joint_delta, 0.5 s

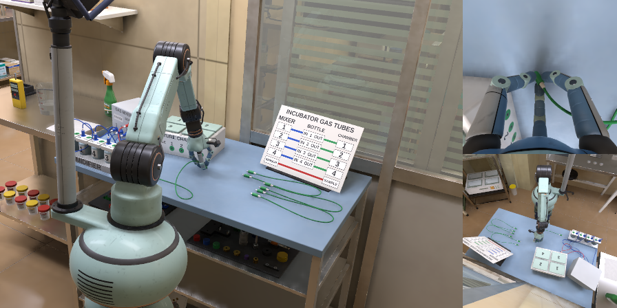R joints -12 41 98 -25 27 -116, 562 79 33, 22 -13 -97, -83 49 -26, 11, tips 0 -16 146, 11 5 146, -10 6 146. Torso joints 313. Base. Camera -1013 -704 897, 84 35 -42, 41 -91 5

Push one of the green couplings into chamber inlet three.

R500489501510510489490t500509495i485494491m516492490 B500500500
